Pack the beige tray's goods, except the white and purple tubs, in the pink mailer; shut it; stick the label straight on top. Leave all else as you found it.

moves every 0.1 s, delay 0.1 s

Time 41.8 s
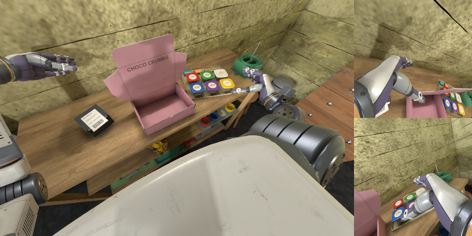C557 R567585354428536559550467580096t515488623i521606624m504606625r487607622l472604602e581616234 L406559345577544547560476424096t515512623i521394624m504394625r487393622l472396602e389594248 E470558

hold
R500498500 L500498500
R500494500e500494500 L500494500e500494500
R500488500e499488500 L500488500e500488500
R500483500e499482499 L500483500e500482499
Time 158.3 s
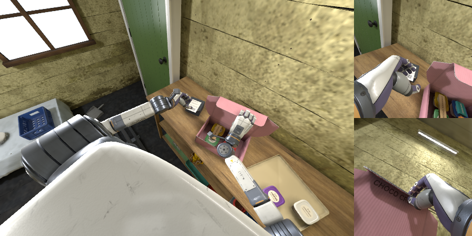C554 R585619346557519580510402515001t515537623i521553626m504553624r488551622l473563609e581622226 L518626370579561502503500400042t515481624i521425626m504425625r488424622l473422609e407607306 E536554

R499502500t500497500i500503500m500503500r500503500l500504500 L505500506
R497498496499500502500t500495500i500505500m500505500r501504500l500506500 L507500508
R494493489499500503500t500483501i500516500m500517500r500524500l499515500 L508500509
R490490479499500506500i500522498m500518500r500520499l500512500 L509499510
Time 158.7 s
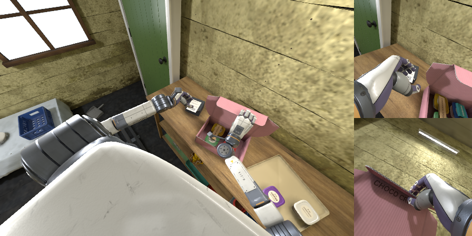C554 R584618344557521580512402517011t515533623i521559626m504559625r488558623l472568609e581622222 L520626372579562502503500400042t515481624i521425626m504425625r488424622l473422609e410608308 E536554

R488489470499500509500i499521498m500515499r501515497l500507500 L511499511500499500500
R493489464500500512500i499510498m500510499r500506498 L513499513
R500492463499499515500t500498500i500500501m500504500r500501500 L514499513
R512497466499499520500i500495501m500499501e507499465 L515500513e516502512
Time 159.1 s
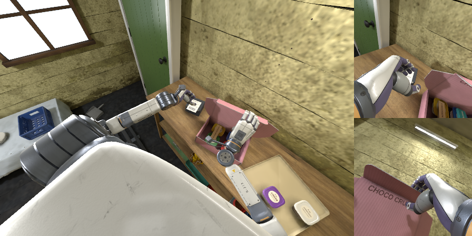C554 R580614331553530580526405518045t515519624i521580624m504578624r488578621l472578609e581625209 L525626377579562503504500400042t515481624i521425626m504425625r488424622l473422609e417609312 E536554

R522501471499499523500e511495468 L516501512e516502511
R530504475498499525500r500499500e514493469 L516501511
R534505475498499526500e517490469 L517502509
R535505475498499526500e520486469 L516502507
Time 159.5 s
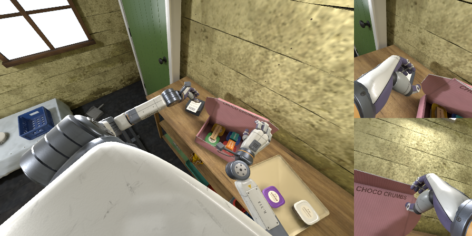C554 R589615319538548580556420521042t515518624i521576625m504576625r488576622l472578609e586622195 L532626382579561503504499400042t515481624i521425626m504425625r488424622l473422609e424611316 E536554

R535506476498499526500e522482471 L516502505
R536507480498499526500e525479475 L515502503
R539508486498499526500 L514503500
R543509494498498526500 L514502498
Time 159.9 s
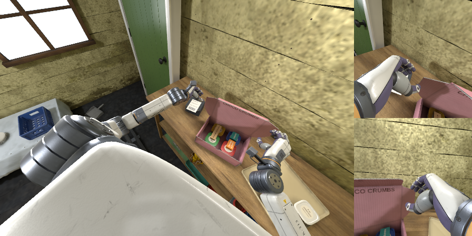C554 R604618310515560579581447524042t515518624i521575625m504576625r488576621l472578609e597613184 L538627384579562503504500400042t515481624i521425626m504425625r488424622l473422609e431612317 E536554

R546510501497498526500 L514502497
R547511506497499525500 L513501496
R546511511498499524500e528473508 L511501495
R535511516499499520500e522480516 L509501495
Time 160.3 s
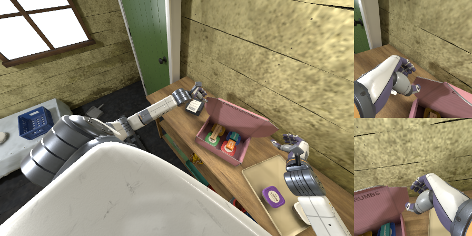C554 R622623310490563577594481527042t515518624i521575625m504576625r488576621l472578609e608602184 L544628383579562503504500400042t515481624i521425626m504425625r488424622l473422609e436615317 E536554

R523510521499500515500 L508501495
R505509526499500508500 L507500496
R491506527499500503500 L505500496
R483505523499500501500 L504500496
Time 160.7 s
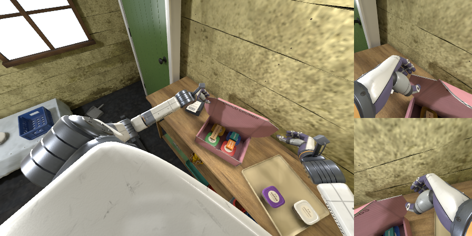C554 R629627320478561576596499528042t515518624i521575625m504576625r488576621l472578609e611602195 L547628381579562503504500400042t515481624i521425626m504425625r488424622l473422609e438616316 E536554

R483502517 L503500497
R486501511 L502500498
R491500506 L502500499
hold
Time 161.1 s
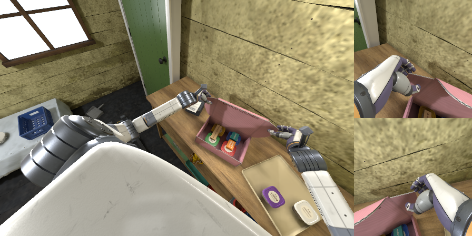C554 R623628326478561576596500528042t515518624i521575625m504576625r488576621l472578609e608605199 L549628379579562503504500400042t515481624i521425626m504425625r488424622l473422609e439616315 E536554

hold
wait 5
Rt500505500i500495500m500495500r500495500l500495500 Lt500495500i500505500m500505500r500506500l500504500
hold
Ri500495500m500495500r500495500l500495500 Lt500495500i500506500m500505500r500506500l500504500
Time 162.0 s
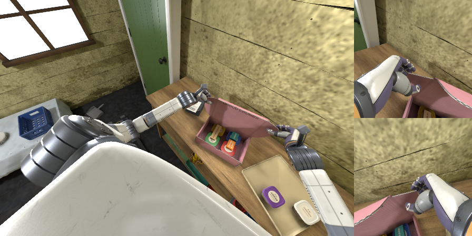C554 R622628327478561576596499528037t515520624i521573625m504573625r488573621l472575609e608606200 L549628379579562503504500400037t515479624i521427626m504427625r488427622l473424609e440616315 E536554

Rt500504500i500495500m500495500r500495500l501495500 Lt500496500i500506500m500505500r500506500l500504500
Rt500504500i500495500m500495500r500495500l501495500 Lt500496500i500506500m500505500r500506500l500504500
Rt500504500i500495500m500495500r500495500l500495500 Lt500496500i500506500m500505500r500506500l500504500
Rt500504500i500495500m500495500r499500500l500495500 Lt500496500i500506500m500505500r500506499l500505500
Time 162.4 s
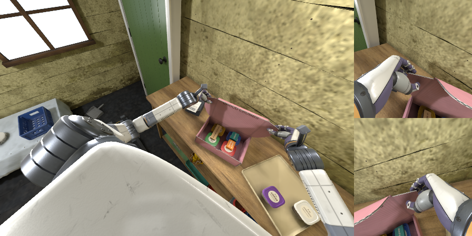C554 R622628327478561576596499528026t515525624i521567625m504567625r488568622l473569609e608606200 L549628379579562503504500400025t515474624i521434626m504433625r488434622l472429609e440616315 E536554

Rt500505500i500495500m500495500r500501500l500495500 Lt500495500i500506500m500505500r500506499l500505500
Rt500505500i500495500m500495500l500495500 Lt500495500i500506500m500505500r500503500l500505500
Rt500505500i500495500m500495500l500495500 Lt500501500i500506500m500505500r499500500l500506500
Rt500505500i500495500m500495500l500495500 Lt500501500i500506500m500505500l500506500
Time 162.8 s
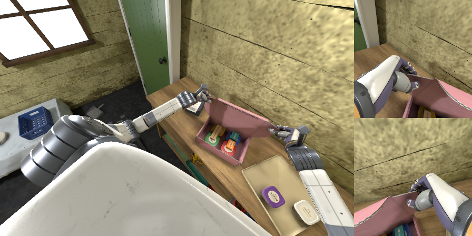C554 R622628327478561576596499528015t515531624i521561625m504561625r487568622l472563609e608606200 L549628379579562503504500400016t515471625i521442626m504439625r488438622l472435609e440616315 E536554

Rt500505500i500495500m500499500l500495500 Li500506500m500505500r500500499l500506500
Rt500505500i500495500l500495500 Li500505500m500505500l500506500
Rt500500499i500495500l500494500 Lm500505500l500506500
Rt500502499i500498499m500498499l500496500 Lt500496499i500503499m499500500l501505500
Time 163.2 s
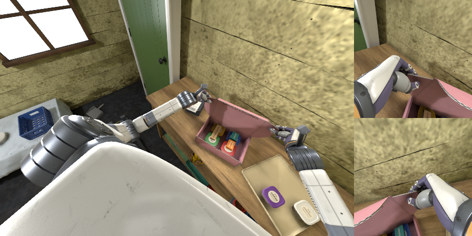C554 R622628327478561576596499528008t515535625i521555626m504560626r488568622l472557609e608606200 L549628379579562503504500400011t515472625i521447626m504445625r487437622l472442610e439616315 E536554

Rt501508497i500497498m500496498r500499500 Lt500491498i500505498m500501499
Rt502515495i500495497m500495498r500498500 Lt501489498i500505498m500501499l500506500
Rt502518494i500494497m500495498 Lt501490498r500501500
R498500497500502500500t502516495m500494498r500498499 L498500496500498499500t501490498i500503499m500503499r500502499
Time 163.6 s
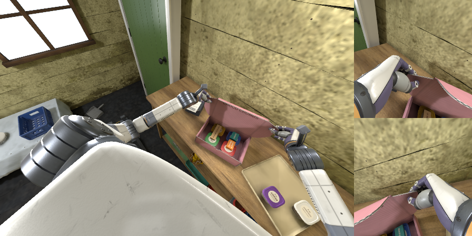C554 R622628327478561576596500528003t515538623i521552624m504559625r488567622l472553609e608606200 L549628379579562503504500400005t515468624i521452625m504446625r487437621l472449610e440616315 E536554

R493501493501505501500t502514495i499494498r500497499 L495500490500495499500t501489497i499505498m500503498
R486501489501509501500e487513495 L494500482501491499500m500504498r500502499
R478502486501513500500e479519497 L494501474501486499500t501489496i499506498
R474503487501516500500i500493497 L496501470501483498500t502488496m500505498
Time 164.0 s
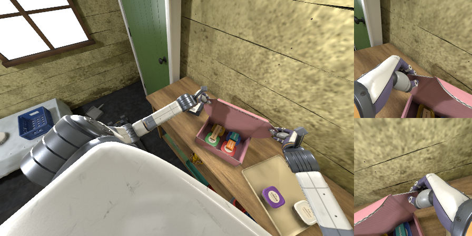C554 R619628323485561578598500519001t515539623i520552624m504559625r487567621l472553609e603611198 L547628375579561511513500401002t514466624i521452625m504446625r487437621l472451610e441622306 E536554

R471503491502518501500 L500502470500482498500t503488496i499508496m501506497e522520456
R471504495503519501500t503510497i500491496m500493497 L504504471500481498500t504490497i499510496e525516461
R471505498503519501500t503508498i499489496 L508505471501481497500i499512495m501507497e525512468
R471508497504516500500 L509508470501483496500i499514494l500499500e519508475
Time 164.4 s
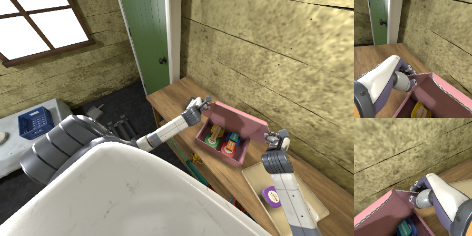C554 R609629319506558581600500493000t515542622i522554625m504557625r487564621l472553609e587622203 L545629364574558532539500408000t514461622i520448626m504446625r487439620l472453609e450629290 E536554

R471511496505512500500t501509497i498488495m501497499 L508511471502487496500t503493498i499513495m500505498e511505477
R474516492506508499500 L503516472503492495500t502491497i501512495m500502499e500504475
R478520488507503499500t500511496i499490496m500501500 L496521474503497494500m499500500e487504475
R482524485507500499500t500510496m500499500 L493524477503500494500i500513495m500499500e479502477
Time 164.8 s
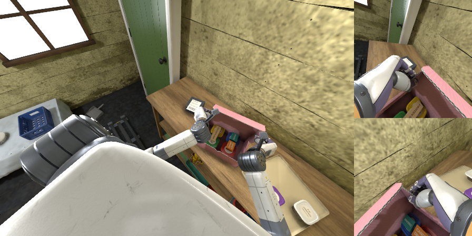C554 R601632317519553583597500477000t516540624i521555625m504554624r487564621l472553609e578626203 L546632356571553547555501416000t516464623i520448626m504450623r487439620l472451609e452631283 E536554

R486527484507499499500 L492527480503502494500e477500480
R490529485507499499500 L493529483503502494500t498491497m500501499e478498483
R492531486506499499500 L492532486503502494500e480498486
R493528489505499499500t499510496i499487495m500499499 L493530489502502495500e485498490
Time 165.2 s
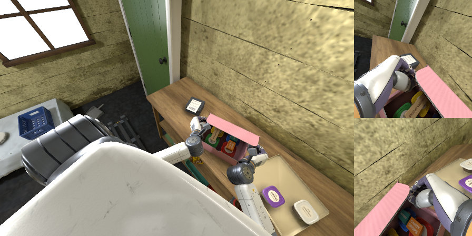C554 R595642309522541588597500476000t516540624i521556625m504554624r487564621l472553609e572627191 L540642347576542551555500417000t516463623i521447626m504449623r487439620l472451609e441631273 E536554

R494523492503499500500 L495525492501501497500t500491497i499514494e489498493
R496515496502499500500 L497517495501501499500
hold
Li497514494
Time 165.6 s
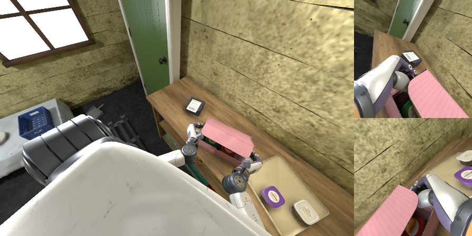C554 R593650305522537590597500476000t515539624i521554625m504553623r487564621l472553609e570627187 L537650344578537551555501417000t516465623i523449626m504450623r487439620l472451609e437630270 E536554

hold
Li496513495
R500500501500500500500
Li497514494
hold
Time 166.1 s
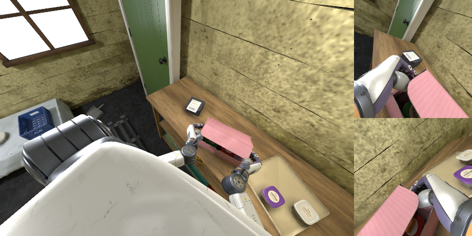C554 R593650304523537590597500476000t515539624i521554625m504554623r487564621l472553609e570627187 L537650344578537551555500417000t516465623i521449626m504450623r487439620l472451609e437630270 E536554

Li498512495
Rt501510497i499489496
Rt500504499i499495498
R499501502t500499500i500501500m500501500 Li498515493
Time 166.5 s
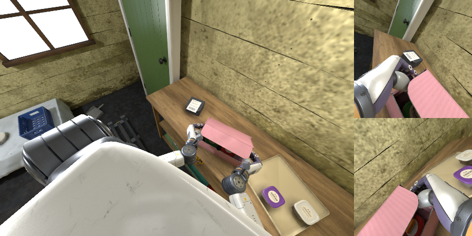C554 R593650304523537590597500476000t515539624i521554625m504554623r487564621l472553609e570627187 L537650344578537551555500417000t516465624i521449626m504450623r487439620l472451609e437630270 E536554

R498501503499498500500t500498500i500503500m500503500r500503500l500503500
Rt500496500i500505500m500505500r500505500l500505500
Rt500486500i500510499m500515501r500513500l500517500
Rt500472500i500525499m500518501r500521501l500524501
